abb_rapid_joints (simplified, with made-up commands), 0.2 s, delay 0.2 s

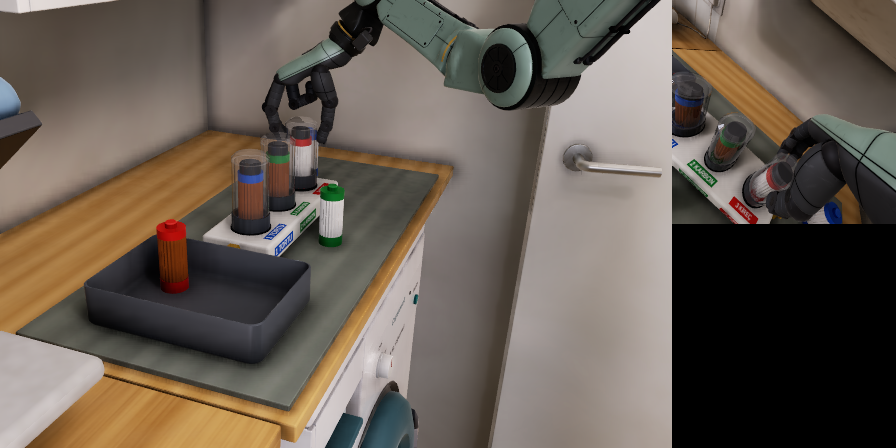R joints 20 34 70 28 -80 -48, 742 -127 146, 0 0 -100, 87 49 0, 50, tips 18 20 149, 31 89 149, 8 89 150, -14 51 68. Torso joints 825. Camera -35 692 474, 59 -70 -41, -75 -66 4
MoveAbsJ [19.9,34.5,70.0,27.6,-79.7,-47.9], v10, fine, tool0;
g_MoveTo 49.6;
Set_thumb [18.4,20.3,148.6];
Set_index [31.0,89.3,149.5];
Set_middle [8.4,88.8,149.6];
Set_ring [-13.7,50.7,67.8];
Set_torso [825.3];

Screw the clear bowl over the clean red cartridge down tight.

MoveAbsJ [14.2,27.6,81.8,6.8,-72.9,-11.2], v500, fine, tool0;
g_MoveTo 34.6;
Set_thumb [21.6,34.3,146.8];
Set_index [29.9,83.7,148.8];
Set_middle [7.4,83.2,148.2];
Set_ring [-13.7,51.4,68.5];
